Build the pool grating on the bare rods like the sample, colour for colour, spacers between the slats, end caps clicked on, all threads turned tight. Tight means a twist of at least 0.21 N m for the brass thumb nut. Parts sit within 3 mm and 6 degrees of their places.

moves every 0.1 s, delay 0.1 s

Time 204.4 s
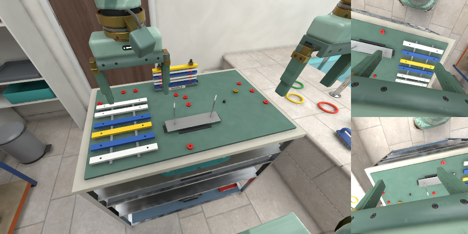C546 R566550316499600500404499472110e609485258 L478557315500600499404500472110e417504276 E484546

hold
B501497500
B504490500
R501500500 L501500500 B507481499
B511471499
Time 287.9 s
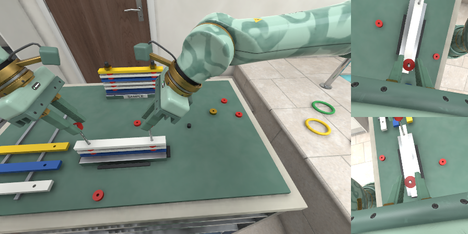C546 R479572309440580496493500600023e583518301 L442573305539592503507500400024e369547258 E496546

R500509499 L500509499
R500509499e499502501 L500509500
R500513499500500503500e504507501 L500513500500500498500
R501518499499500505500 L499518500500500495500
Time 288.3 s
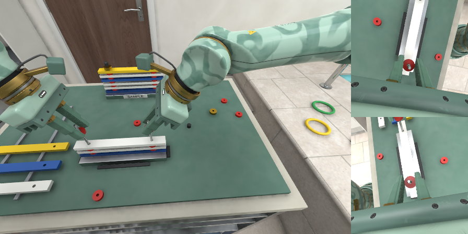C546 R479576308440580496493500600023e583519302 L442577305539592503507500400024e369548257 E496546

R501522500499500506500 L499522500500500494500
R501522500500500505500 L499522500501500495500
R501517499500500503500 L499518500
R501511499 L499511500
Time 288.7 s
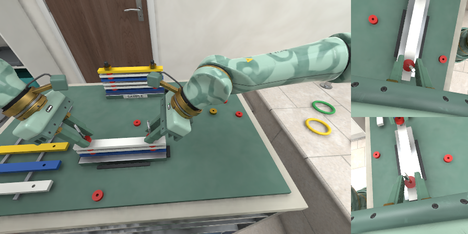C546 R479585308434575495493500600022e586527303 L441586305546588503507500400024e367552252 E496546

R501506500 L500505500
L500502500500500500500
hold
hold
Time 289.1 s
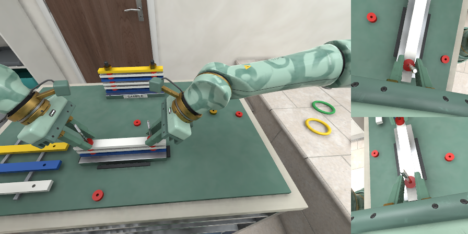C546 R479587308433574495493500600022e586529303 L441588305547588503507500400024e367554252 E496546

R500500500500500500518 L500500500500500500517
hold
hold
hold
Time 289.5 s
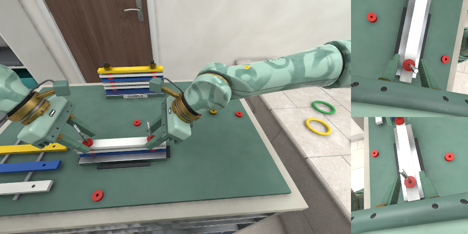C546 R479587308433574495493500600040e586529303 L441588305547588503507500400041e367554251 E496546

R502497499 L499496499
R504492499 L496492499
R512487501500500499500 L488486499500500501500
R524484503500501499500 L478479499500501502500
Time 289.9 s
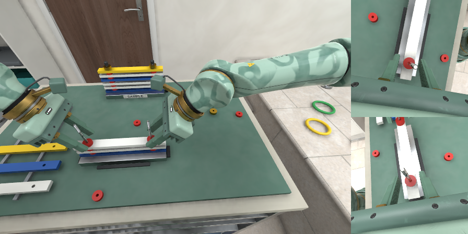C546 R482584309433575495493500600040e589527301 L439585305546589503507500400041e366552250 E496546

R535482507499504498500 L476471501500501506500
R542482513498508496500 L483463505500502513500
R545484518498510495500e529488478 L490460509500503517500
R546484520498512494500e528487477 L494460509499504517500
